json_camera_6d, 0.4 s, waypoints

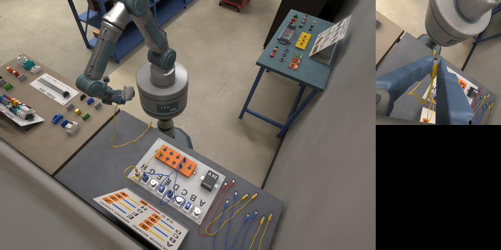R -339 -124 1103, 25 15 96, 96 13 -27, 12. Base. Camera 1254, 5 -55 -84
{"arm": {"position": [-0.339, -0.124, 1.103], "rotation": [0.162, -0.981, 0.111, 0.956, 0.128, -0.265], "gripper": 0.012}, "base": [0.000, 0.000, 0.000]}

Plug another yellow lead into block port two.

{"arm": {"position": [-0.337, -0.175, 1.015], "rotation": [0.146, -0.921, 0.362, 0.975, 0.071, -0.213], "gripper": 0.000}, "base": [0.000, 0.000, 0.000]}
